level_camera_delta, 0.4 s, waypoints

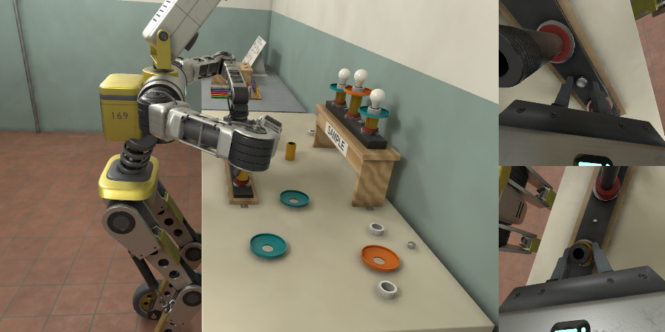R 16 541 1098, -31 86 41, 80 0 60, 37. L -9 564 1323, 0 100 0, -78 0 62, 33. Base. Camera 618, 3 43 90, 100 -7 0

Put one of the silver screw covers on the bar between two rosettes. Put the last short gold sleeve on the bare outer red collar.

R500501500500500500482 L500492500499500500500 B500500500
